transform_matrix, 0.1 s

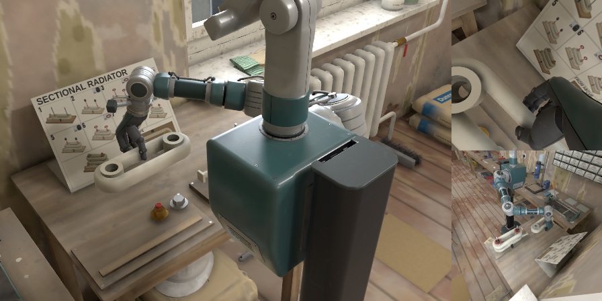R 604 -7 132, -43 0 -90, 87 28 -42, 23, tips 13 23 124, 21 63 126, 6 59 125, -12 55 119, -28 70 109. Base. Camera -392 494 941, 62 -52 -59, -65 -76 -1
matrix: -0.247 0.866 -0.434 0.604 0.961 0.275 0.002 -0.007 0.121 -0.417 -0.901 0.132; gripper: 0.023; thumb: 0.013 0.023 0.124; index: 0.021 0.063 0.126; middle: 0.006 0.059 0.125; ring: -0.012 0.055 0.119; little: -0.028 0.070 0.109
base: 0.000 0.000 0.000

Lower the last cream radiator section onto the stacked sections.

matrix: -0.246 0.858 -0.451 0.595 0.961 0.277 0.002 -0.041 0.126 -0.432 -0.893 0.166; gripper: 0.008; thumb: 0.007 0.055 0.113; index: 0.021 0.050 0.122; middle: 0.005 0.043 0.116; ring: -0.010 0.041 0.111; little: -0.028 0.071 0.110
